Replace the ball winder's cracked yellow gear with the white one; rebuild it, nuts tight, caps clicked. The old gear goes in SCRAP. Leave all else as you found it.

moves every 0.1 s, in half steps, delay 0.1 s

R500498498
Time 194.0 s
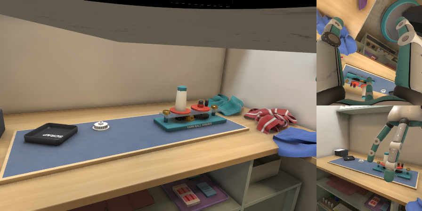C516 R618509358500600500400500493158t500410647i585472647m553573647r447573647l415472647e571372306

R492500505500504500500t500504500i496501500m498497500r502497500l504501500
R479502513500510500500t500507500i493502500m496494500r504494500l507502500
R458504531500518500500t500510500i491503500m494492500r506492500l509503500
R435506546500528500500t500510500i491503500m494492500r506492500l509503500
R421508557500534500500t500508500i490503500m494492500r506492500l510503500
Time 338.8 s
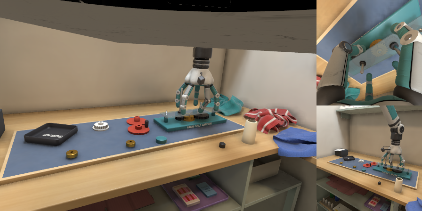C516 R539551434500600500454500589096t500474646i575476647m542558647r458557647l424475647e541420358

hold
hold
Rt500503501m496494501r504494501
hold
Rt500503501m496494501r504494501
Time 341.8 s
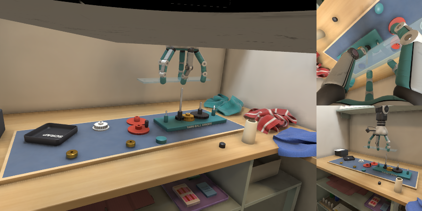C516 R517520413500600501454499589073t500481651i575476647m534546648r467547648l424475647e532390339

R427532430
R432542432
R432546434
R432548434
R432546434
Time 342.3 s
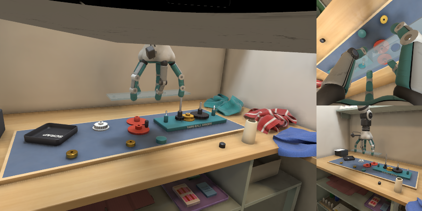C516 R497531395500600500454500589073t500481651i575476647m534546648r467547648l424475647e521389335

R434546432
R434548434
R432548434
R434550436
R442558444
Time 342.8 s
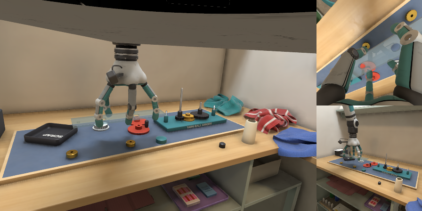C516 R478544378500600500454500589073t500480651i575476647m534546648r467547648l424475647e508393333

R453566453
R472562472
R489552489
R502532496
R502514498
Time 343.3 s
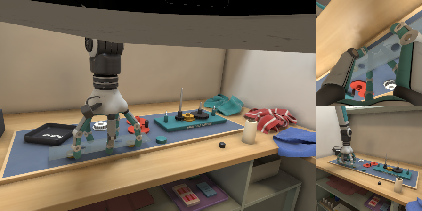C516 R469560370500600500454500589073t500480651i575476647m534546648r467547648l424475647e496404335

R502502498
hold
hold
Rt500496500m504506500r496506500
hold
Rt500496500m504506500r496506500
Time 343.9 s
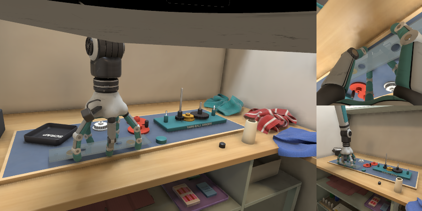C516 R469561370500600500454500589075t500480651i575476647m534547648r466548648l424475647e496406336

R502498500t500496500m504506500r495506500
Rt500496499m504505499r496505499
Rt500496499m503504499r497504499
Rt500496499m502503499r497503499
Rt500496499
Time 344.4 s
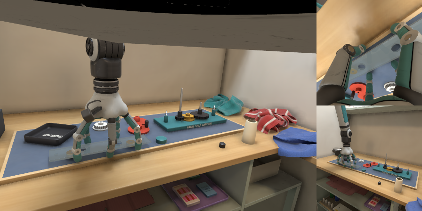C516 R469561370500600500454500589094t500473650i575476647m540556648r460556648l424475647e496406336

Rt500498499m501501499r499501499
Rt500501498m501501499
Rt500502498
Rt500503498
R502496498t500489499i498500500m499499500r501499500l501500500
R502482498t500488499i495502500m497496500r503496500l504502500
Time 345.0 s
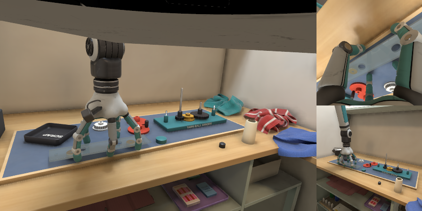C516 R469561370500600500454500589098t500472647i575476647m542558647r458558647l424475647e496406336

R504464500i492503500m495493500r505493500l507503500
R514442507500502500500i490503500m494491500r506491500l509503500
R527428520500506500500i490503500m493491500r506491500l510503500
R547428541500508500500i489503500m493491500r507491500l511503500
R564438558500508500500i489503500m493491500r507491500l511503500
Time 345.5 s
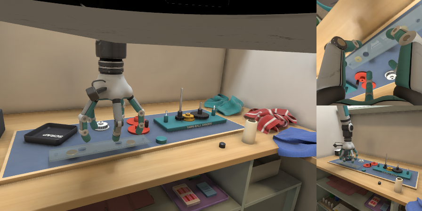C516 R473548373500600501457499590088t500460647i563480647m534547647r466547647l435479647e501398333

R574448565500508500500i489504500m493491500r507490500l511504500
R574450567500508500500i489504500m493490500r507490500l511504500
R574452567500508498500i489504500m494491500r506492500l511504500
R574452567500508498500i489504500m497496500r503496500l511503500
R576452567500508500500i490503500m498497500r502497500l511503500
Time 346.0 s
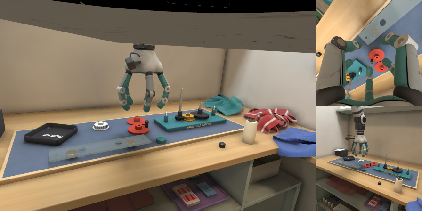C516 R492535391500600500464500593066t500460647i546485647m525534647r475534647l452484647e516391335

R577450569500510500500i495501500l505502500
R577454569500510498500i496501500l505502500
R577458569502508498500
R579466571502508500500
R581472571500508500500
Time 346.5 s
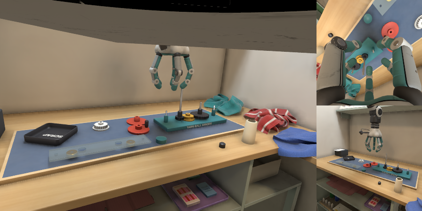C516 R512523411500600500471500596063t500460647i538487647m523532647r477532647l461487647e528390338

R583482573500508500500l501500500
R583486575500508500500
R583490575502510500500
R583494573502510498500
R574508563500508498500
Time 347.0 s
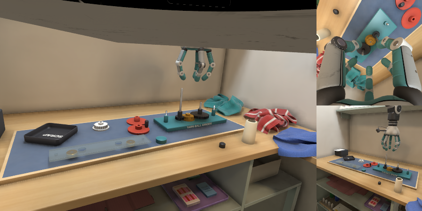C516 R534519431499600500479500598063t500460647i538488647m523532647r477532647l462488647e538397346

R562524554500506500500
R536548532502504500500
R515566511502504500500
R504560500
R502544498
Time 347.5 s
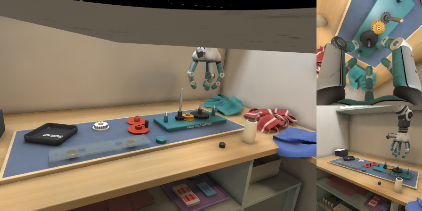C516 R545531441500600499484501599063t500460647i538488647m523532647r477532647l462488647e544412355

R500522498
hold
hold
hold
R502514498t500503500i497501500m498497500r502497500l504501500
R502534498t500507500i493502500m496494500r504494500l507503500
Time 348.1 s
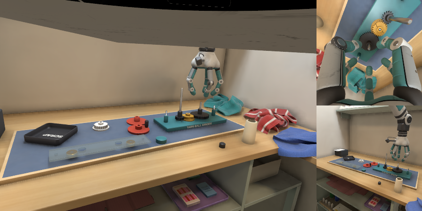C516 R545535441500600500484500599063t500460647i538488647m523532647r477532647l462488647e544415356

R502564496t500510500i491503500m494492500r506492500l510503500
R502580498t500511500i489504500m494491500r506491500l511504500
R502570498t500511500i489504500m493491500r507491500l511504500
R502546498t500511500i489504500m493491500r507491500l511504500
R502520498t500511500i489504500m493490500r507490500l511504500
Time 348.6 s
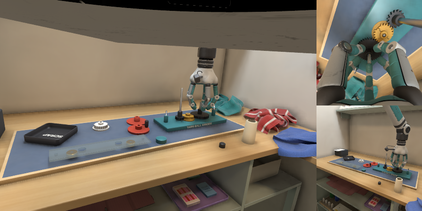C516 R545551441500600499484500599037t500474647i526492647m516522647r484522647l475492647e544426360

Rt500511500i489504500m493490500r507490500l512503500
Rt500505500i494502499m496495499r504495499l507502499
Rt500505500i494502499m496495499r504495499l506502499
Rt500504498i494502497m496495497r504495497l507502497
Rt500508495i489503493m493490493r507490493l512504493
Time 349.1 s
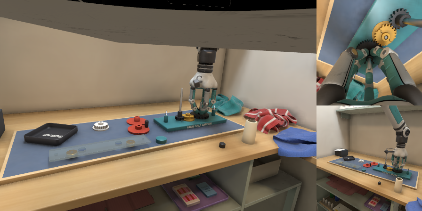C516 R545554441500600500484500599014t500485648i515495648m509513648r491513648l486496648e544428361

R502496498t500511492i483505489m490486489r510486489l517505488
R502484498t500511493i484505490l517505489
R502466498r510488491
R500440498m490488491
R500422498l516504490
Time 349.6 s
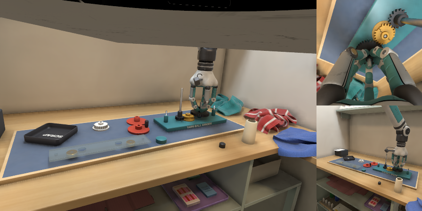C516 R545551441500600500484500599011t500486646i514495647m509511647r492511646l487496647e544425360

R502430498
R502454498
R502478498
hold
hold
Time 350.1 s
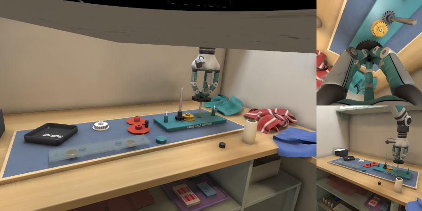C516 R545537441500600500484500599011t500486646i514495647m508511647r492511646l487496647e544416357

hold
R500484498
R498468498
R480454499
R458452503l516503490
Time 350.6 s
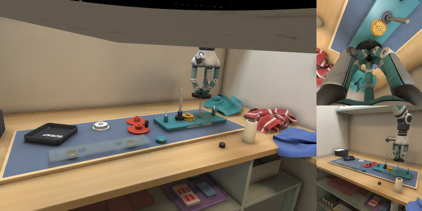C516 R544533441500600500484500599011t500486646i514495647m508511647r492511646l487496647e544414356

R430458508
R412474510
R414486509
R426498507
R436522506
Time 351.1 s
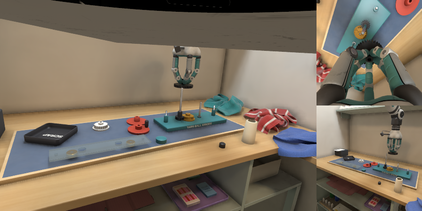C516 R524526444500600500484500599011t500486646i514495647m508511647r492511646l487496647e535412355

R440546506
R438564506
R436570506
R438570506
R446566505
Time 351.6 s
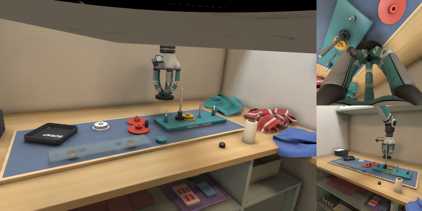C516 R507540446500600500484500599011t500486646i514495647m508511647r492511646l487496647e526425358

R462560502
R480556499r511489492l517502491
R494552498
R500548498
R502530498
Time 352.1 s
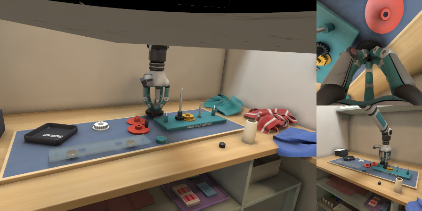C516 R499557447500600500484500599012t500486646i514495647m508511647r492511647l487495647e521442360

R502514498
hold
hold
R502498498500498500500t500508496i488504493m493490494r508491493l513502493
R502498498500496500500t500503499i496502498m498497498r503497498l504501498
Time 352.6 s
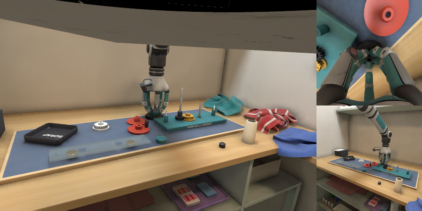C516 R499560447500600500484500599012t500486646i514495647m508511647r492511647l487495647e521446361

Rt500499500i501500500m500501500r500501500l499500500
hold
Rm500500499r500501500
Rt500499500i501500500m500500499r500501500l499499500
Rt500497500i503499500m502502500r498502500l497499500
Rt500492499i507498499m504506500r496506499l492497499
Rt500493500m504506500r496506499
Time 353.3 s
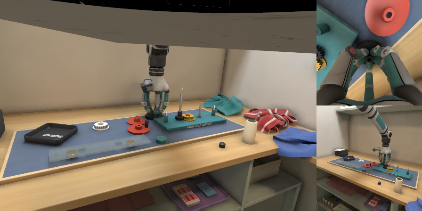C516 R499560447500600500482500598017t500484647i516495647m510513647r490513647l484495648e521446361

Rt500496500i504499500r497504500l495498500
R502490498m501501500l499500500
R502474498t500497500i503499500m502503500r498503500l497499500
R506448496t500493500i506498500m504505500r496506500l494498500
R513420491t500490500i509497500m506508500r494508500l491497500
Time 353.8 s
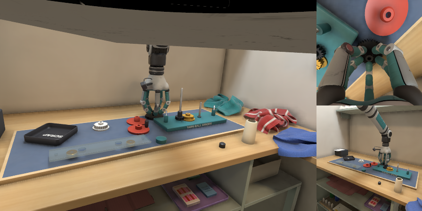C516 R499558447500600500482500598031t500477646i522493646m514519646r486519647l478493647e521444361

R523402485t500489500i511496500m507509500r494509500l489497500
R536398474t500489500i511496500m507510500r493509500l489496500
R550402463500502500500t500489500i511496500m507510500r493509500l489496500
R557406458t500490500i510496500m506509500r493509500l490497500
R561422456l493498500
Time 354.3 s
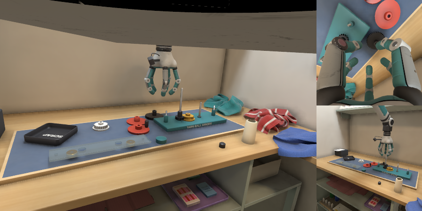C516 R506534442500600501483499599063t500460646i537488646m523532646r477531647l463488647e525418356

R567448454i504499500
R561474456
R550492467498502500500
R533500478
R515502489
